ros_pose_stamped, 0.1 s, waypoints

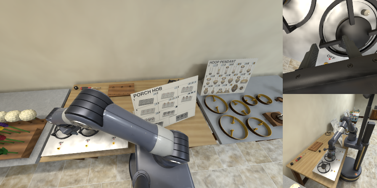R 234 543 115, 0 0 -100, 72 -70 -1, 58. Base. Camera 14 150 778, 59 -5 -81, -9 -100 0
pose: {position: {x: 0.2344, y: 0.5435, z: 0.1146}, orientation: {x: -0.921, y: -0.389, z: 0.001, w: 0.002}}
gripper: {position: 0.0575}
base: {forward: 0.0000, left: 0.0000, turn_left: 0.000}

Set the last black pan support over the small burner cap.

pose: {position: {x: 0.2395, y: 0.5325, z: 0.1464}, orientation: {x: -0.923, y: -0.384, z: -0.001, w: 0.001}}
base: {forward: -0.0002, left: 0.0000, turn_left: 0.000}
